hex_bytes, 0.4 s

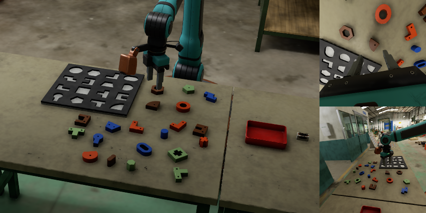R 37 926 1575, -1 100 1, 50 1 -86, 58. Camera 1040, 3 55 84, 100 -6 0

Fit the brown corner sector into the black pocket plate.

80F825A20804803828794
